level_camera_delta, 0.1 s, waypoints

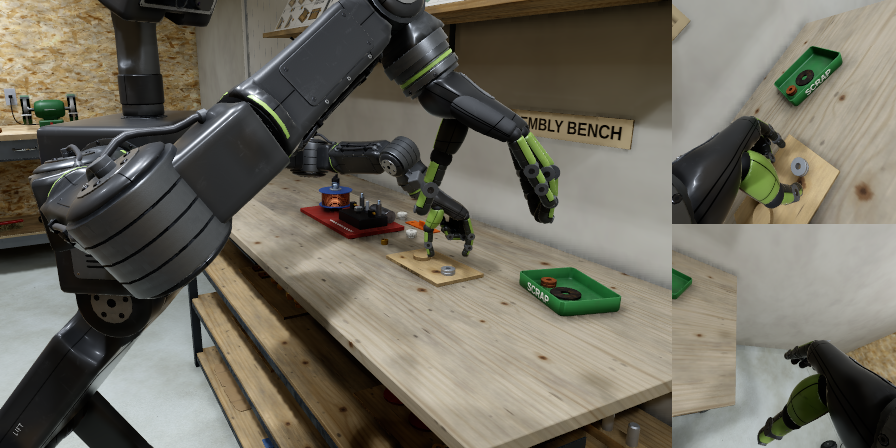R 148 143 563, 0 100 0, 99 0 -13, 96, tips 15 -12 123, 21 106 124, 4 106 125, -13 107 122, -28 104 102. L 229 376 1107, 0 100 1, -100 0 -2, 36, tips 15 -11 124, 15 -82 126, 6 -43 74, -10 -40 66, -21 -39 59. Base. Camera 435, 0 27 96, 100 1 0

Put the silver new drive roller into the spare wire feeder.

R500500500500500500500t500500500 L500532500500499500488t500493500i500510500m500500500r500500500l500500500 B500500500
